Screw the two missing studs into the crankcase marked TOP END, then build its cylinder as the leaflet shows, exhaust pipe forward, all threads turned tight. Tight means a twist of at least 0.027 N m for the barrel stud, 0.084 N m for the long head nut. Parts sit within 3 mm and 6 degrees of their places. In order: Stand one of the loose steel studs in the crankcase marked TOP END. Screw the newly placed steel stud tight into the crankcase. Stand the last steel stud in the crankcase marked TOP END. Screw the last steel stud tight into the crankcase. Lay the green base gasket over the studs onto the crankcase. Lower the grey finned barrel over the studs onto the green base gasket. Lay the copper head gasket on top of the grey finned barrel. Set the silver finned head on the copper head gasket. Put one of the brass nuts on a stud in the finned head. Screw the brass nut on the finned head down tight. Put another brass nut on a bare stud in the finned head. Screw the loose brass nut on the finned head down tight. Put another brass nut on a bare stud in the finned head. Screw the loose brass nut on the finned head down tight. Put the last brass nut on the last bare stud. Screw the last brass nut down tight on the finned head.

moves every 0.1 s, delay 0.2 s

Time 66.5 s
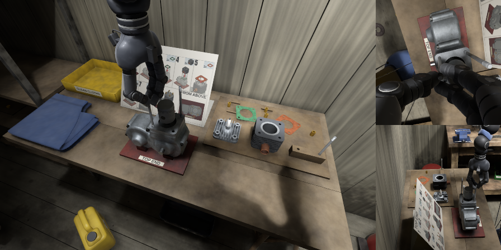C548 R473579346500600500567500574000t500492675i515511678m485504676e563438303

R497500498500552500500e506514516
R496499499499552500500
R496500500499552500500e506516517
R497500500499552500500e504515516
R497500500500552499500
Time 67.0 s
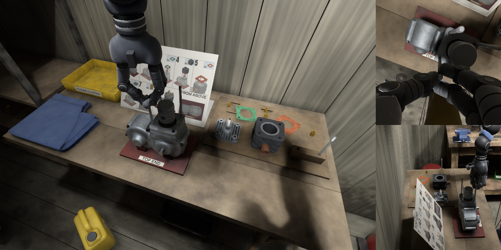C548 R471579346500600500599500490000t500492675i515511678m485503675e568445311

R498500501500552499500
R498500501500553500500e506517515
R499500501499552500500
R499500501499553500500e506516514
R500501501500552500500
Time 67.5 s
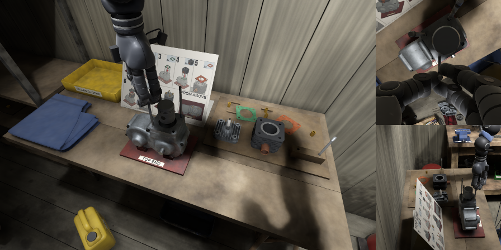C548 R470579347500600500550500414000t500492675i515510678m485502675e571452319

R500500501500552500500
R501500501500552500500e506516513
R502501501499552500500
R502500500499552499500e505515512
R502501500500552499500
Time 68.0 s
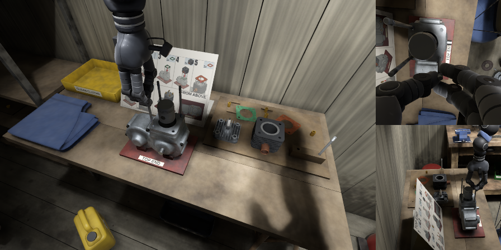C548 R470579349500600500459500409000t500492675i515510678m485502675e574460325

R502501499500552499500e505514510
R502500499500551500500
R502501498500552500500
R502501498500551500500e506514509
R502501497500551499500
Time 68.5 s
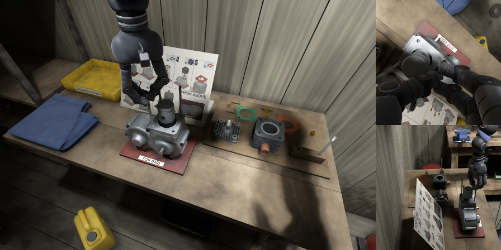C548 R472579350500600500402500478000t500492675i515510678m485502675e577467331

R501500497500549499500
R501501497500550500500t500509496i500490496m500495498e505513508
R501501497500550500500t500502499i500498499m500499499
R501500496500548499500t500499500i500501500m500501500
R500501497500531499500t500497500i500502500m500503500
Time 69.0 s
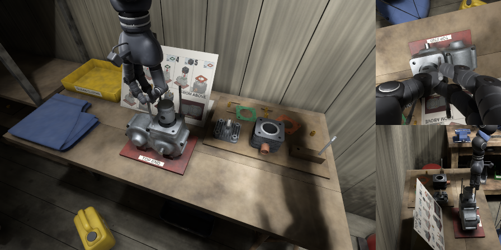C548 R473579349500600500423500564000t500492675i515511678m485502675e580474335

R499501499500513500500t500496500i500503500m500504500
R499500499t500494500i500505499m500508500
Rt500493500i500506499m500510501
Rt500494501i500504499m500509502
Ri500501500m500507502
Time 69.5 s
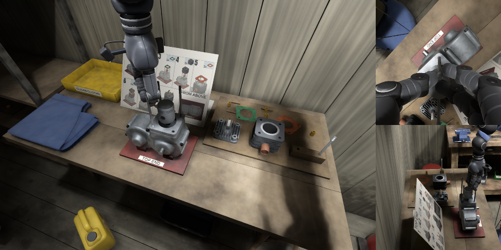C548 R473580348500600500460500592001t500488675i515515679m485507676e581477337

Rt500498501
R498500499
Ri500499500
hold
hold
R498499500500480500500e498493496
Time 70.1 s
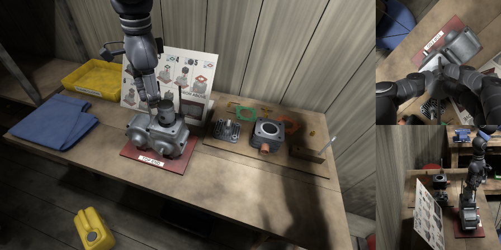C548 R473580348500600500460500592013t500482677i515518678m485517678e581477337

R497499501500460500500
R497498502500450500500
R497499502500450500500e496490494
R497499502501450500500
R496498500501450500500
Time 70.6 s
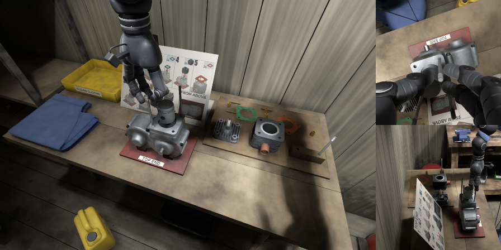C548 R473580349500600500418500557013t500482677i515518678m485517678e580474335

R496499500500450500500e495489492
R495499500500449500500e494487491
R495499499501448500500e494487491
R495499498501448500500e494488492
R495499498500448500500e494488492
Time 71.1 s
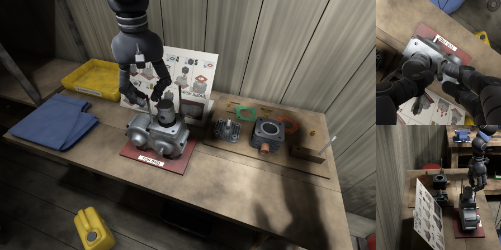C548 R471580349501600500404500471013t500482677i515518678m485517678e577467331

R496499497500448500500e494488491
R496498497500448500500e495487490
R497499496500448500500e495487490
R498499496501448500500e495487489
R498499496501448500500e496487489
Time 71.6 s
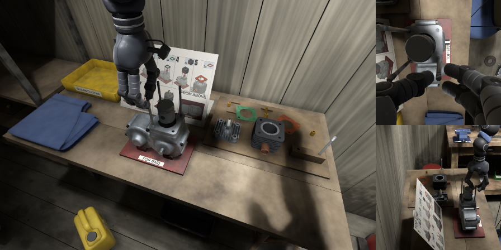C548 R470580349501600500467500405013t500482677i515518678m485517678e573460326

R499499496500448500500e496487488
R499499496500448500500e495487488
R500499496500448500500e496487488
R500499496500448500500e496487488
R501499496500447500500e496487487
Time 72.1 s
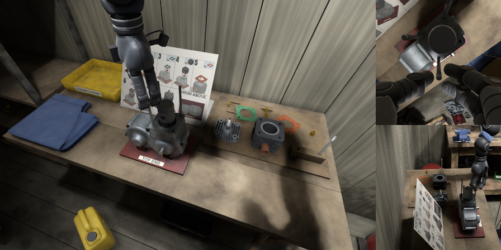C548 R470580347501600500557500418013t500482677i515518678m485517678e570452319

R501499497500448500500e496487487
R502498498501448500500
R501499498500449500500e495487486
R502499499500448500500
R502499499500448500500
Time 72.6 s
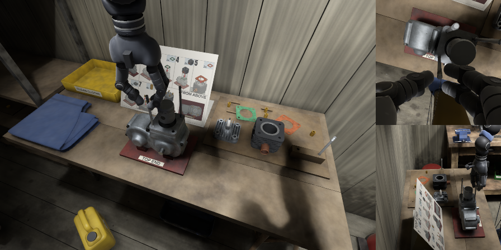C548 R471580346501600500600499498013t500482677i515518678m485517678e567445312

R502499500500448500500e493488486
R501499501500449500500t500505500i500495500m500496501
R501498502500448500500
R501499502501448501500t500505500i500495500m500496500e490489485
R500499502501448501500t500505500i500495500m500494500
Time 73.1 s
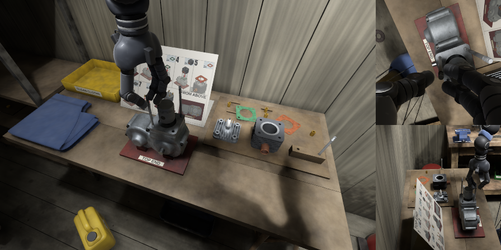C548 R473580346501600500561500579009t500483677i515516678m485516678e563438304

R500499502500448500500t500505500i500499500m500494500
R499499501500459499500t500505500
R499499500500479500500t500501499i500497499m500499499
R499499500500494500500t500507496i500491497m500495497
Rt500513492i500486494m500491494
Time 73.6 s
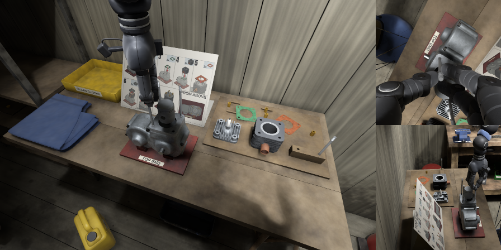C548 R473580348501600500483500598000t500490677i515513679m485508678e557433296

R499499499t500514493m500491495
R499499498500512500500t500514493i500487494m500492496
R499499497500532500500t500515493i500486494m500493497e509506509
R499499497500546500500t500512494i500488495m500495498
R498498496500551500500t500514493i500486494m500493497
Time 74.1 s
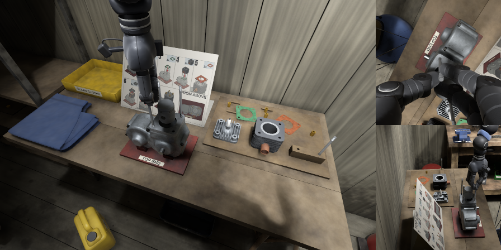C548 R473580348501600500493500600000t500492675i515511678m485504675e557433297

R498499496500552500500
R497499497500552500500t500515493i500485494e510512516
R497499497499552500500m500493497
R497499497499553500500
R497499497499553499500e507514516
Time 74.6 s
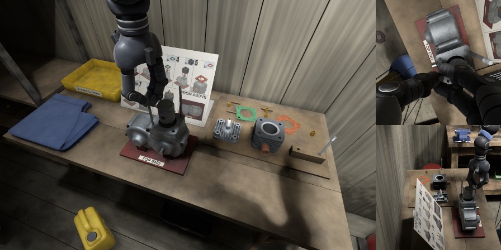C548 R472580346500600500575500567000t500492675i515510678m485503675e564438304

R497499497500553499500
R497499498500552499500e505513515
R497499498500552500500
R497500498499553500500e506515516
R497500499499553500500
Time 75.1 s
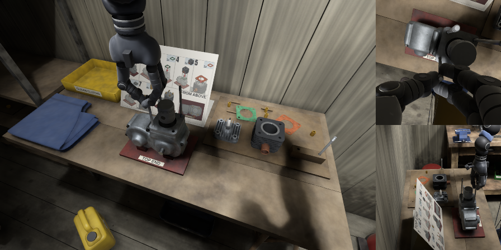C548 R471580346501600500598500479000t500492675i515510678m485503675e568445312

R497499499499552500500
R498499499500552500500e505516516
R498500500500552500500
R498500500499553500500e504516514
R499500500499552500500
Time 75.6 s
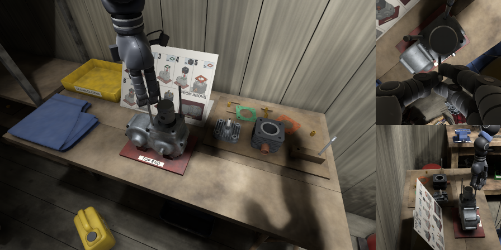C548 R470580347500600501540500409000t500492676i515509678m485503675e571453319

R499500500499552500500t500517492m500492497
R499499500500553500500e505517514
R499499499500553499500
R499499499500552500500e504515511
R499500500499552500500
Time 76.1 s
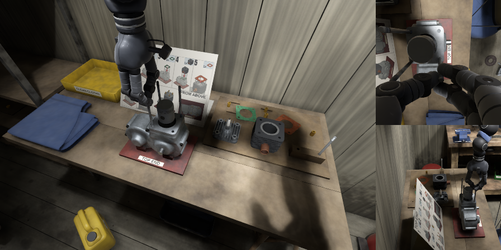C548 R470580349500600500450501414000t500492676i515507677m485502675e574460326

R499499499499553500500e506515511
R499499500500552500500
R499499499500552500500t500517491i500489495m500491496
R499499499500551500500e506514509
R499499500500550500500
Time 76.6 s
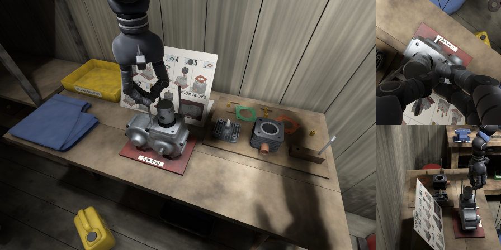C548 R472580349501600500401501489000t500493676i515504676m485503676e577468331

R499498499500550500500e505511507
R500499499500550500500t500515492i500494496m500493496
R500498499500550500500t500505496i500502499m500501499
R500498499500548500500t500493500i500512502m500511501e504511506
R500498501500531500500t500488502i500516504m500514503
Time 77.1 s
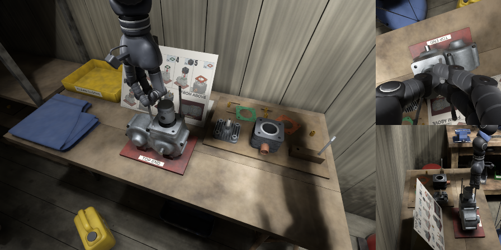C548 R473580348501600500429500571000t500493675i515501675m485503676e580474336

R500498502500512500500t500487502i500519505
Rt500492502i500519505
Rt500497500i500512502
R499498498i500502500
Rt500501500i500497499m500501500
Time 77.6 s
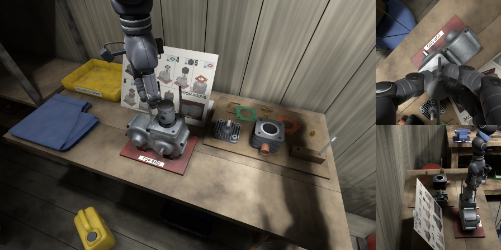C548 R473580348500600500460500591015t500480677i515519679m485516678e581477337

R498498498
R498498498
Ri500498500
hold
hold
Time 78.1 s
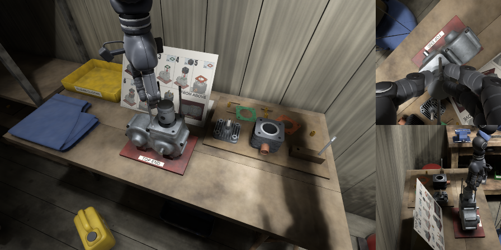C548 R473579348500600500459500591014t500481677i515519678m485517678e581477337

R499487499e500484489
R501475499500497500500t500496500i500504500m500504500e501466476
R512468497501488500500e509453463
R526471497501479500500e523460462
R545482497500473500500e541478469
R558496497499470500500e553493476
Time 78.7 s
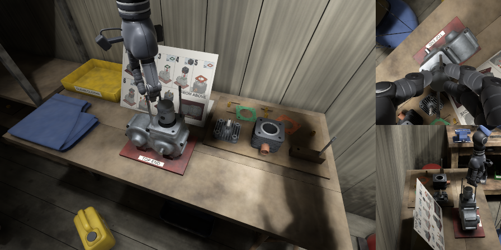C548 R475572347501600500453500588018t500479677i515520678m485520678e582464327

R565507497499469500500e558501478
R564511497500469500500e556505478
R562513496500469499500e553507478
R560514495500469499500e551509477
R560516496500469499500e550511476
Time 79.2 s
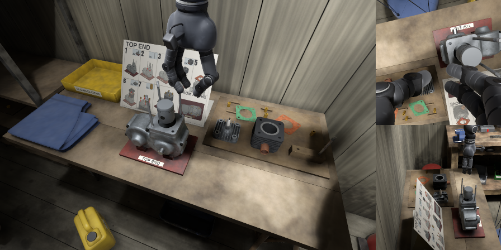C548 R504570347500600500415500552021t500477677i515521678m485521678e608459313

R561517496500469499500e550513474
R562516496501469499500e548514472
R562516496501469499500e547515470
R562516496500469499500e545517469
R561516497500470499500e543519469
